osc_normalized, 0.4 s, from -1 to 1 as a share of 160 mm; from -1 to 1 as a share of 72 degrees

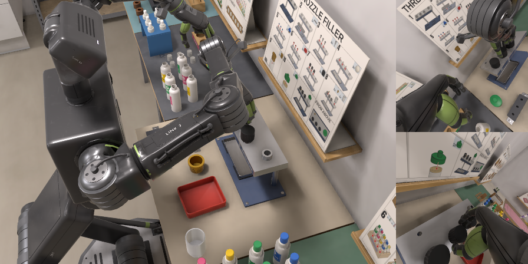R 453 46 218, 0 -1 -100, 41 -91 0, 46, tips 15 16 125, 24 78 126, 6 76 125, -10 41 64, -22 40 57. L 392 303 315, -1 0 -100, -94 35 0, 46, tips 16 -16 124, 24 -77 126, 6 -77 125, -10 -40 66, -21 -39 60. Base. Camera 126 -814 1151, 15 66 -74, 96 -27 -5

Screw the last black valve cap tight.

[0.002, -0.002, -0.002, 0.006, 0.008, 0.597, 0.05, 0.000, 0.000, 0.000, 0.000, 0.000, 0.000, 0.006, 0.001, -0.001, 0.000, -0.006, 0.009, 0.000, 0.000, 0.000, 0.003, -0.002, -0.001, 0.000, 0.000, 0.000, 0.04, 0.000, 0.000, 0.000, 0.000, 0.000, 0.000, 0.000, 0.000, 0.000, 0.000, 0.000, 0.000, 0.000, 0.000, 0.000, 0.000, 0.000, 0.000]
